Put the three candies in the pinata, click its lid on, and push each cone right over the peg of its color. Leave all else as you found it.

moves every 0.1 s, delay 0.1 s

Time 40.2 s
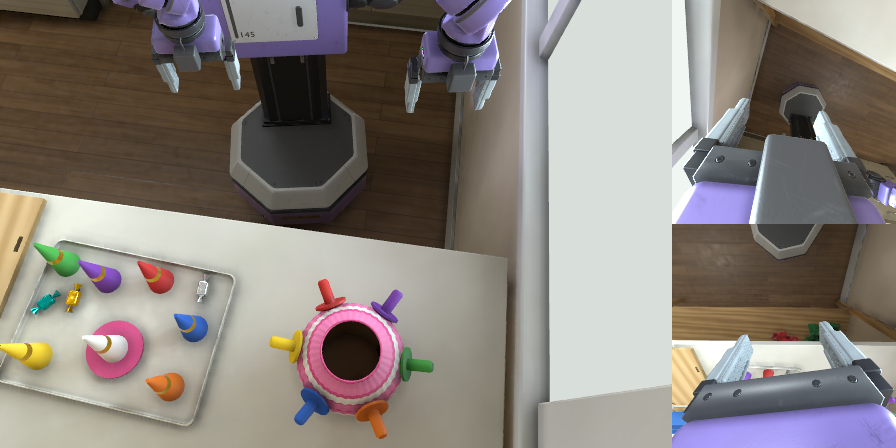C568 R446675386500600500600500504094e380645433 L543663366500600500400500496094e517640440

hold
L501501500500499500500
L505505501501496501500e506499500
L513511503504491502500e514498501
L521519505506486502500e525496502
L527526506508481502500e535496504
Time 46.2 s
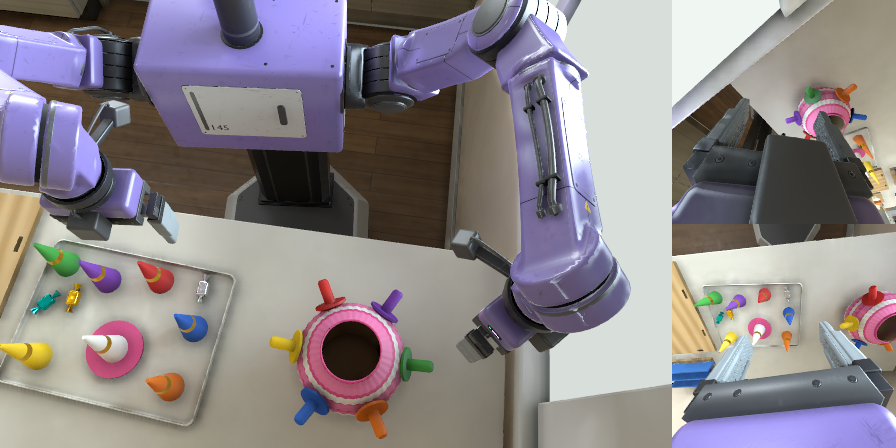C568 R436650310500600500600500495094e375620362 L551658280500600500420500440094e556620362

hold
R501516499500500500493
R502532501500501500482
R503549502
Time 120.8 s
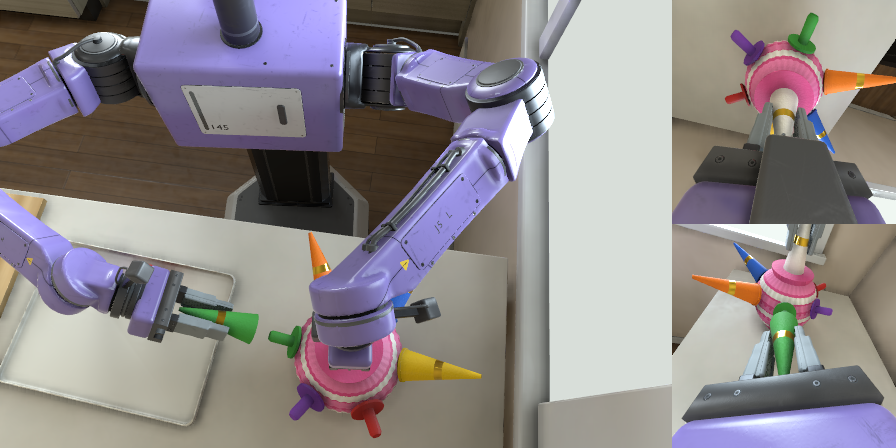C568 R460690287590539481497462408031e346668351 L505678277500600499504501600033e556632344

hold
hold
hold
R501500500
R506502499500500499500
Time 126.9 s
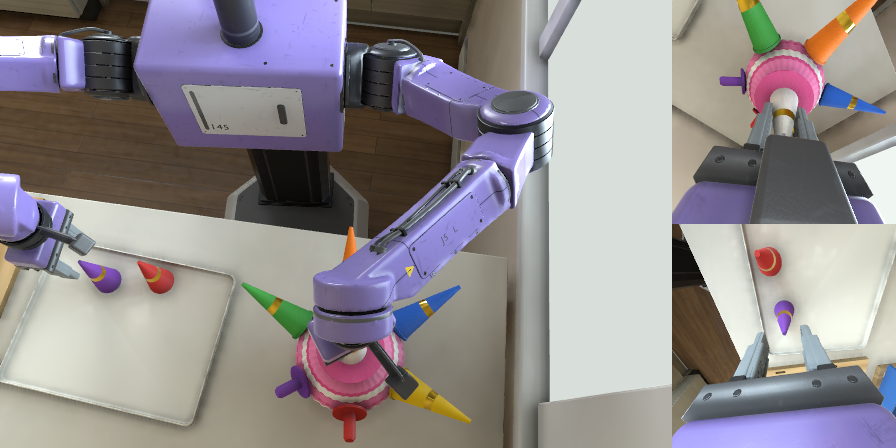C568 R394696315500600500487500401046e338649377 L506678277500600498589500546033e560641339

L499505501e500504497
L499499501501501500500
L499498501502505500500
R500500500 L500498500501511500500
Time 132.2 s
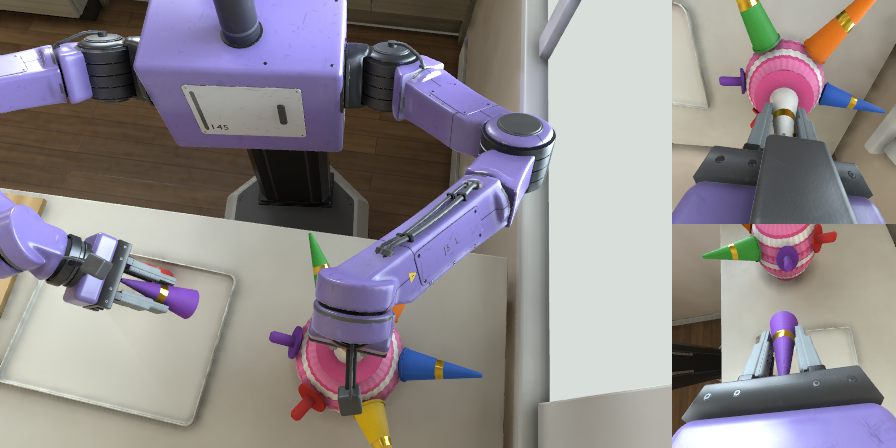C568 R437685296566574487485496401032e343654362 L506678277500600498597500478033e561648336

R545507480495500477500
R539513484495501478500
R529519489496501481500
R519521494497501485500
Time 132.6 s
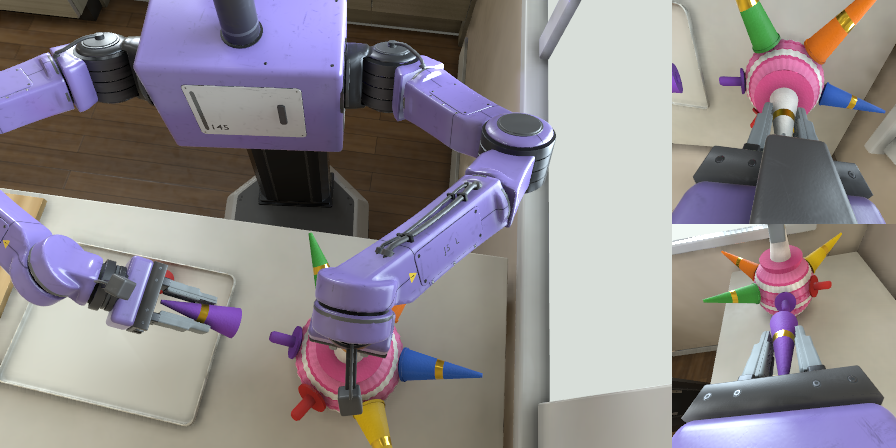C568 R455686288584551483484494402032e346661353 L506678277500600498597500478033e561648336

R510517497498500491500
hold
hold
hold
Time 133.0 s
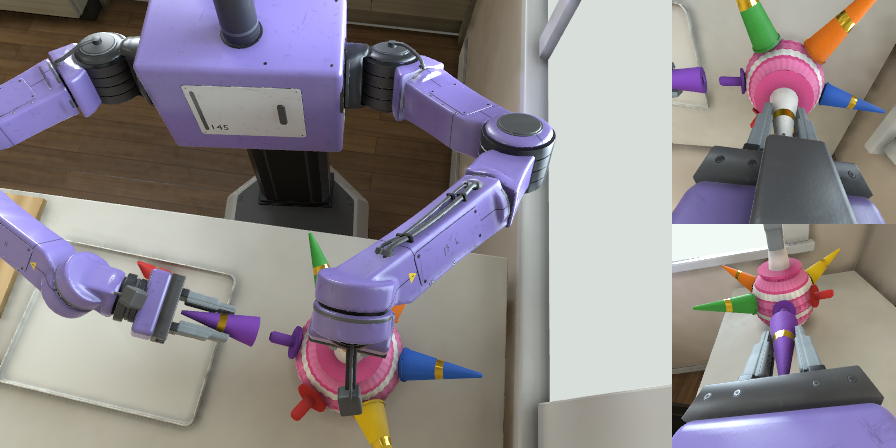C568 R460692287590538481482493402032e346669351 L506678277500600498597500478033e561648336

hold
hold
hold
R501501499
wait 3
R510503498500500499500
R519506496500500498500
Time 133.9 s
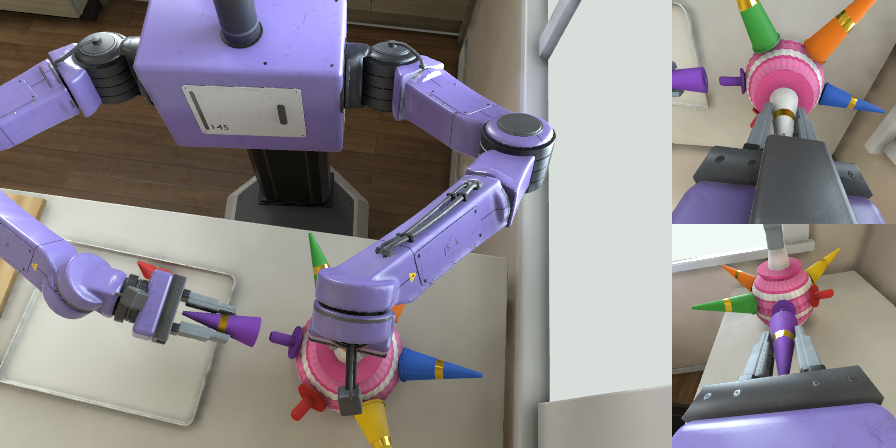C568 R461692286590538481482493402032e346669350 L506678277500600498597500478033e561648336

R523508495500500498500
R521508495
R517507496
R516507497
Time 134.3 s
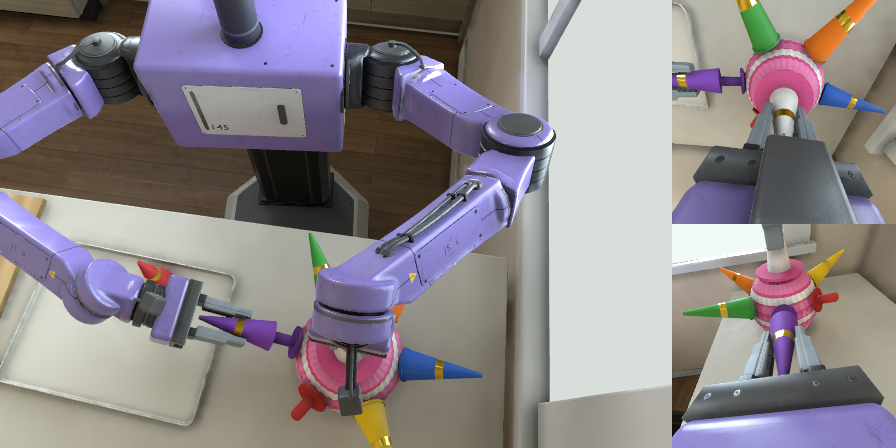C568 R467694285591537482483494402032e350670346 L506678277500600498597500478033e561648336

R516507497500500500505
R517507496
R517507496
R516506497 L500508501
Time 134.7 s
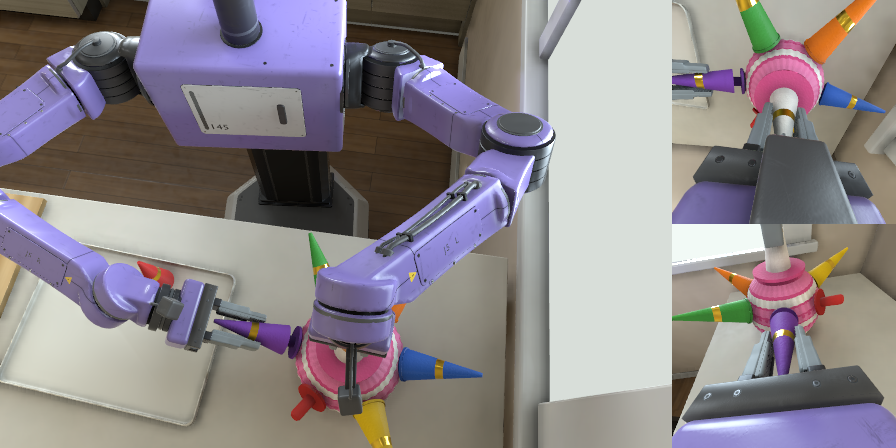C568 R472696284591536481482494402032e354671343 L506678277500600498598500478033e562648336

R512504498
hold
R506502499
hold
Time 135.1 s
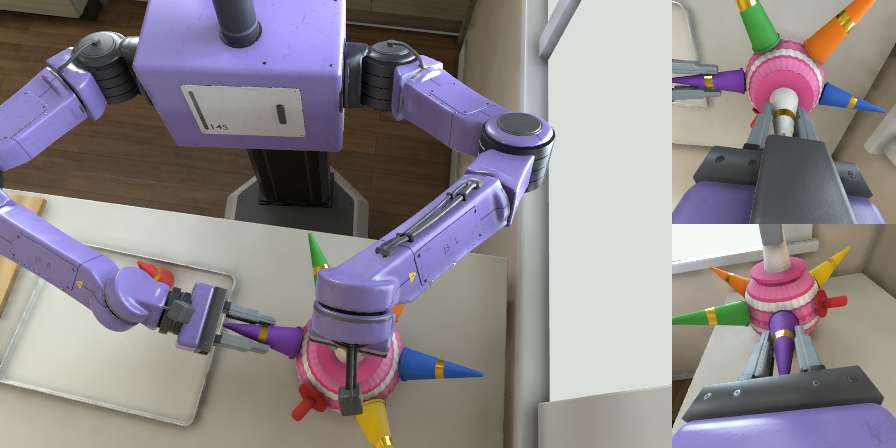C568 R475697283591536481482494402032e356671341 L506678277500600498598500478033e562649336

hold
R506502500500500500524
hold
hold
hold
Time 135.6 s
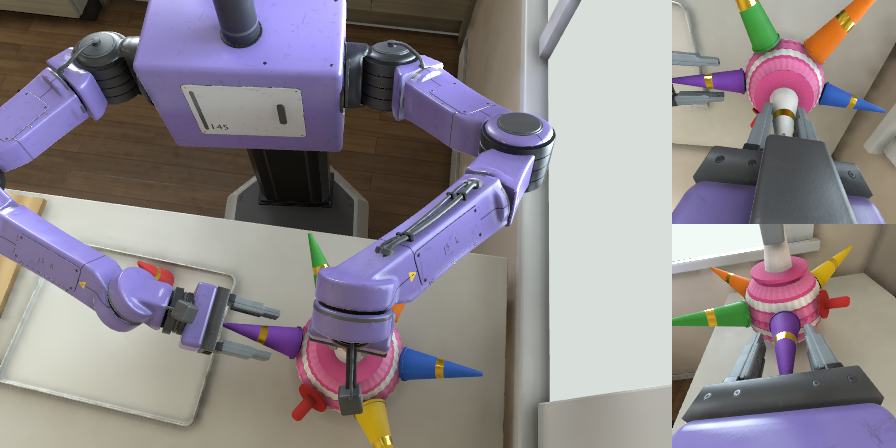C568 R477698283591536482483494402056e357671340 L506678277500600498598500478033e562648336

R496499500
R485494502
R470488504 L500507501
R454482508 L499503501
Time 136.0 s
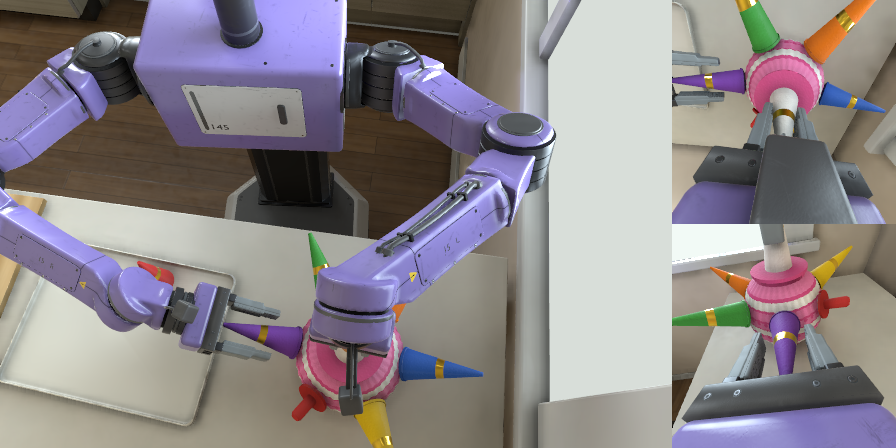C568 R475697284591536482483494402056e356671341 L506678277500600498598500478033e562648336

R447480511501500502500e467493535 L500499501
R449485515502500508500 L500498501501506499500
R456492518503500515497 L500498501501512499500
R466499520504499520500 L500498502501518499500
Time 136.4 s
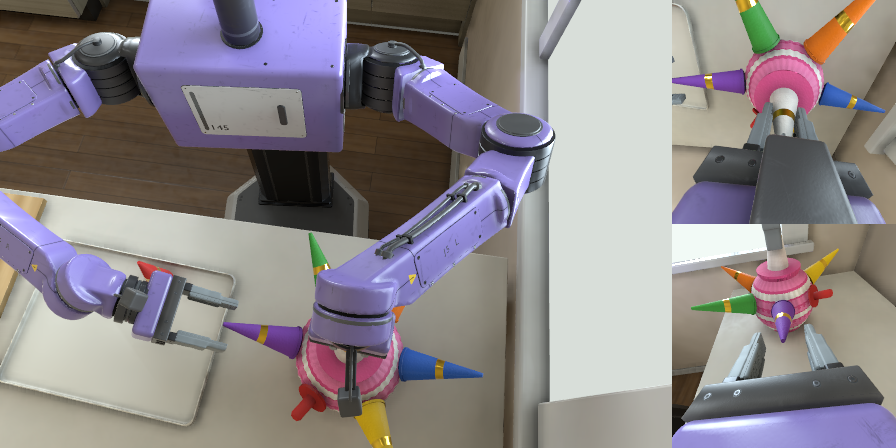C568 R458691287590539481482494402056e345669352 L506678277500600499597500476033e561648336

R473503520505499523500 L501498501500521500500
R476505519505500523500 L500498501500523500500
R476506518505500523500 L501498500500523500500e500509496
R475506518505500523500 L500498501500523499500
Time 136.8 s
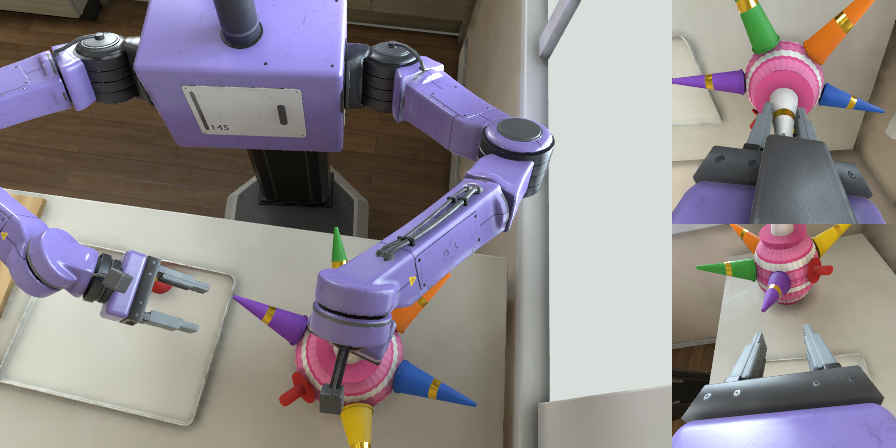C568 R447691294578561484484495401053e342660359 L506678278500600500588500453033e561650335

R475506519505500524497 L500498501500523500500
R476505519505500524500 L500498501500523500500
R476504519505500524496 L500498501500523500500
R476504518505500523500 L500498501500523499500
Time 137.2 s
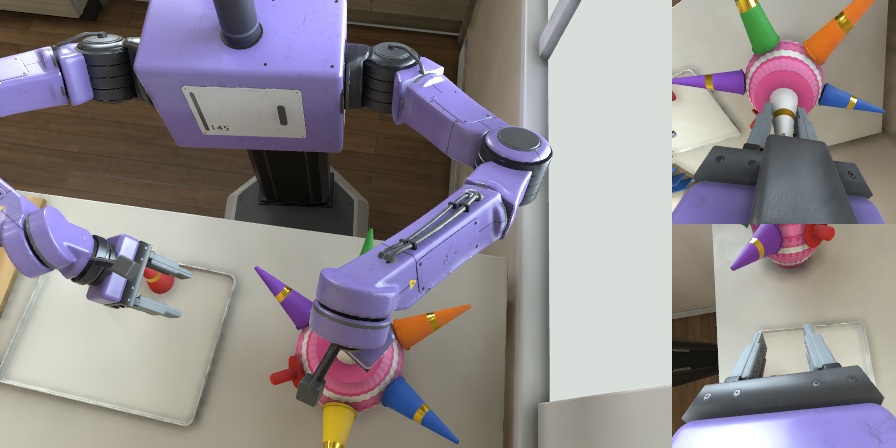C568 R439693300558580488485496401053e343653361 L506678277500600500571500430033e561653333

R475504518505500523500 L499498501500523499500e499497501
R474504518505500523500 L500498500500523500500
R474503519505500523500 L500498500500522500500
R474502519505500523500 L500498501500519500500
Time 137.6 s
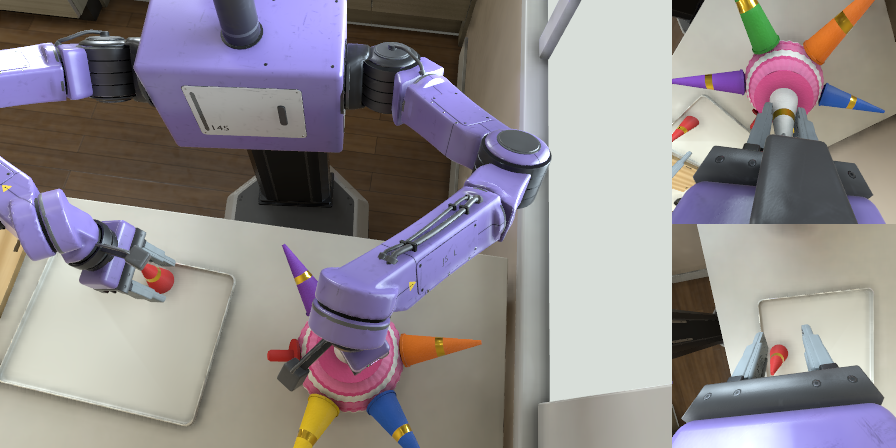C568 R430695306534594493486498401049e346646363 L506678277500600500548500412033e561653333

R475502519505500522497 L500498501500515499500
R478501516504500520500 L500498501499509500500
R482501513503500516500 L500498501500504500500
R489500508502500510500
